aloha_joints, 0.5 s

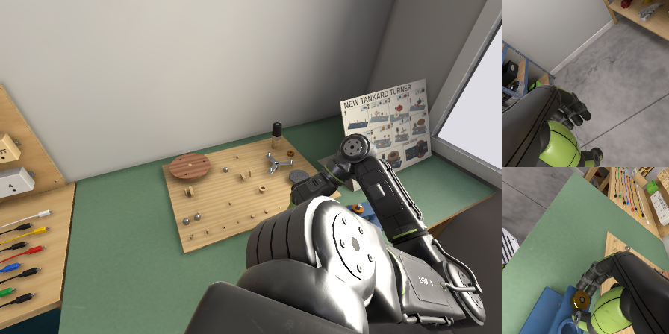R joints -49 20 83 112 96 -106 -76, 52 -496 81, 1 2 -100, 81 59 2, 23, tips 14 28 124, 23 67 125, 6 66 125, -10 40 66, -21 39 60. L joints -47 58 92 132 68 -109 41, 221 533 284, 1 0 -100, -71 -71 -1, 41, tips 15 -19 124, 21 -75 125, 4 -75 125, -13 -75 121, -28 -76 109. Torso joints 466. Base. Head -70 40. Camera 47 -79 595, 26 -72 -64, -94 -34 0
[-0.828, 1.020, 1.613, 2.298, 1.181, -1.898, 0.715, 0.42, 0.015, -0.019, 0.124, 0.021, -0.075, 0.125, 0.004, -0.075, 0.125, -0.013, -0.075, 0.121, -0.028, -0.076, 0.109, -0.857, 0.341, 1.455, 1.954, 1.677, -1.849, -1.318, 0.24, 0.014, 0.028, 0.124, 0.023, 0.067, 0.125, 0.006, 0.066, 0.125, -0.010, 0.040, 0.066, -0.021, 0.039, 0.060, 0.466, 0.000, 0.000, 0.000, -1.220, 0.698]

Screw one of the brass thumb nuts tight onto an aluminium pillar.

[-0.828, 1.020, 1.614, 2.298, 1.182, -1.898, 0.715, 0.42, 0.015, -0.019, 0.124, 0.021, -0.075, 0.125, 0.004, -0.075, 0.125, -0.012, -0.075, 0.121, -0.028, -0.077, 0.109, -0.856, 0.340, 1.454, 1.953, 1.676, -1.849, -1.320, 0.06, 0.017, 0.048, 0.118, 0.023, 0.058, 0.123, 0.006, 0.057, 0.122, -0.010, 0.040, 0.063, -0.021, 0.039, 0.057, 0.466, 0.000, 0.000, 0.000, -1.219, 0.698]
